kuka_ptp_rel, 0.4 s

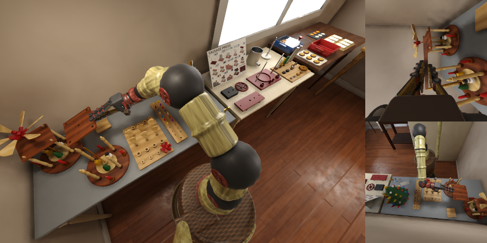R joints -16 11 43 80 88 72 -43, 567 430 1033, -7 97 -23, 3 -23 -97, 10. Torso joints 112. Base. Camera 43 167 1590, 50 -21 -84, -38 -92 0

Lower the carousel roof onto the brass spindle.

PTP_REL {A1 -0.91, A2 -10.67, A3 5.33, A4 11.60, A5 8.53, A6 3.67, A7 -7.61}
GRIP(0.3)
